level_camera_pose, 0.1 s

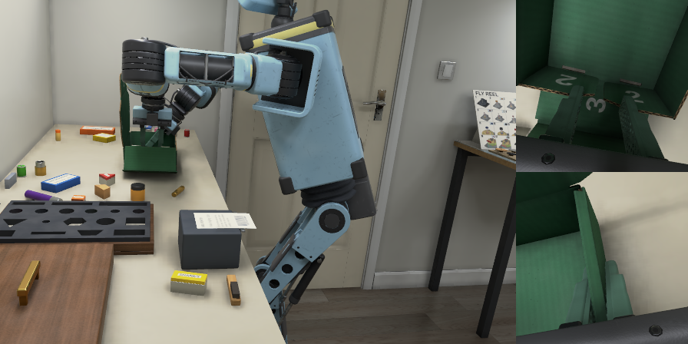R -345 401 1596, -59 80 -11, -18 0 98, 9. L -291 356 1373, -2 100 1, 98 1 19, 38. Base. Camera 434, 2 28 96, 100 -9 0
R414600649441580489482500598009 L427589593498600501598501519038 B500500500

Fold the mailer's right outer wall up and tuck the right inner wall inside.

R413606649444582488481501598004 L427592592500600500598500519041
